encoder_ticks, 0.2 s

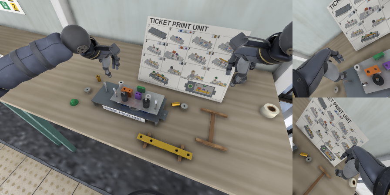R joints 121 71 -107 127 72 -76 64, 489 -290 1052, 0 0 -100, 100 -9 0, 24, tips 15 20 124, 15 74 126, 7 44 74, -10 40 66, -21 39 60. L joints 78 44 -72 104 58 -72 44, 605 134 987, 3 -1 -100, -96 28 -3, 37, tips 15 -21 124, 24 -73 125, 6 -73 125, -10 -40 66, -21 -39 59. Torso joints 666. Base. Head 0 50. Camera 138 -11 1374, 64 1 -77, 0 -100 -1
3422,2853,828,3497,2863,1187,2775,24,15,20,124,15,74,126,7,44,74,-10,40,66,-21,39,60,2937,2544,1228,3232,2704,1232,2549,37,15,-21,124,24,-73,125,6,-73,125,-10,-40,66,-21,-39,59,666,0,0,2048,2048,2617

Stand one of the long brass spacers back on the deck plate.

3422,2853,828,3496,2864,1187,2774,24,16,20,124,15,74,126,7,44,74,-10,40,66,-21,39,60,2922,2561,1235,3137,2732,1281,2452,37,15,-20,124,24,-73,125,6,-73,125,-10,-40,66,-21,-40,59,666,0,0,2048,2048,2617
